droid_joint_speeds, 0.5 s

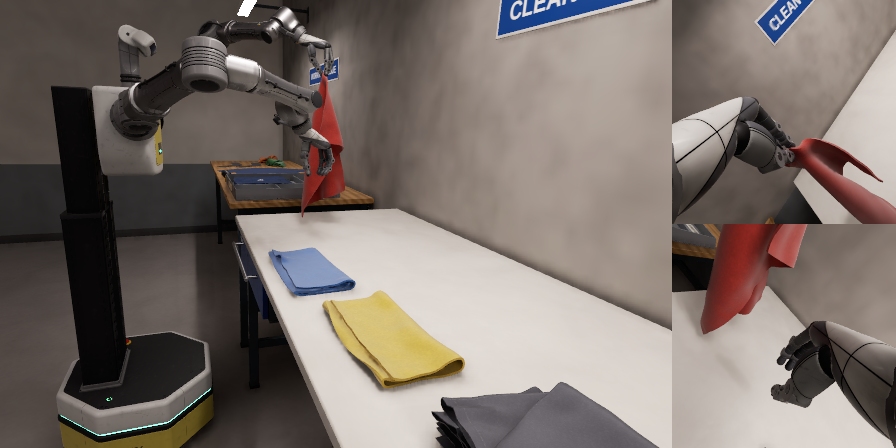R joints 91 84 -94 102 -87 42 -161, 621 -303 1063, -1 0 -100, 94 35 -1, 32, tips 15 26 134, 25 75 135, 6 74 135, -11 75 132. L joints 138 36 -106 81 101 -49 50, 720 -74 1403, 26 0 -96, -87 42 -24, 0, tips 17 -41 134, 25 -56 136, 5 -53 136, -11 -51 131. Torso joints 732. Base. Camera 234 -1609 1227, 33 91 -24, 94 -33 3

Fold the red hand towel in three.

[0.00, 0.00, 0.00, 0.00, 0.00, 0.00, 0.00, 0.69, 0.000, 0.000, 0.000, 0.000, 0.000, 0.000, 0.000, 0.000, 0.000, 0.000, 0.000, 0.000, 0.00, 0.00, 0.00, 0.00, 0.00, 0.00, 0.00, 1.00, 0.000, 0.000, 0.000, 0.000, 0.000, 0.000, 0.000, 0.000, 0.000, 0.000, 0.000, 0.000, 0.000, 0.000, 0.000, 0.000]
